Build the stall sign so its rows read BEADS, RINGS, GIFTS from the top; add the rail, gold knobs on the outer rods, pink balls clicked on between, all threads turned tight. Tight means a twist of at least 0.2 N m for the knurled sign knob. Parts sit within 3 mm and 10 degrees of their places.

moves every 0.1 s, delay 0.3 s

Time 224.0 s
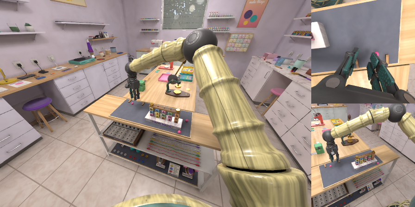C536 R456616434500600499427501568034e539515356 E488536

R492512507501492501500
R497505503
R499502501501499500500
hold
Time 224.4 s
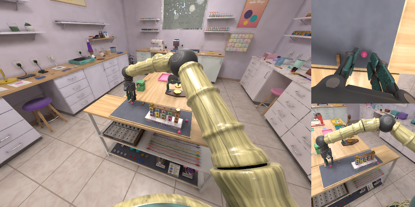C536 R447626443500600499414501551034e528531362 E488536

hold
hold
R501509500
R501518500
R500522500
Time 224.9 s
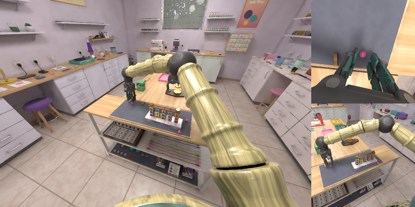C536 R447627443500600500413500549034e527532363 E488536

R500519500
R500513500
R500506500
R500502500
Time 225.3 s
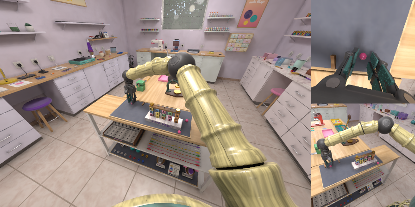C536 R447633443500600500413500549034e527535363 E488536

hold
R500500500500500500466
hold
hold
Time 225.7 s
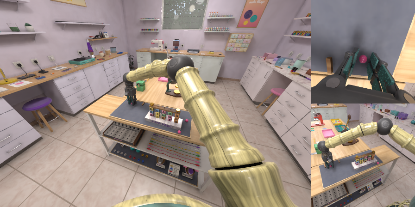C536 R447636443500600500413500549034e526537364 E488536

hold
hold
hold
R505493495500492500500
